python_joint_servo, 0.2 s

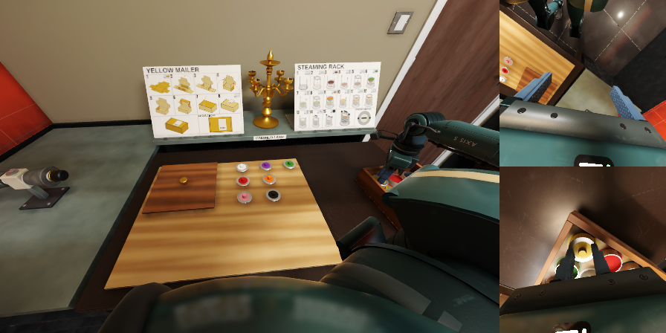R joints 93 111 -102 89 -91 80 -46, 226 -655 61, 1 0 -100, 40 -92 0, 32. L joints 4 136 40 113 150 -100 45, 263 235 419, 0 0 -100, 0 100 0, 110. Torso joints 330. Base. Head -30 42. Camera 102 -42 485, 64 -37 -67, -50 -87 0
right.servo_j([1.624, 1.940, -1.777, 1.553, -1.582, 1.405, -0.799])
right.gripper.move(0.032)
left.servo_j([0.072, 2.377, 0.691, 1.975, 2.624, -1.743, 0.785])
left.gripper.move(0.110)
torso.move(0.330)
base.move(0.000, 0.000, 0.000)
head.move(-0.523, 0.732)

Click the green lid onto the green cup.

right.servo_j([1.622, 1.941, -1.748, 1.554, -1.582, 1.435, -0.798])
left.servo_j([0.072, 2.376, 0.691, 1.976, 2.624, -1.743, 0.785])
head.move(-0.520, 0.732)
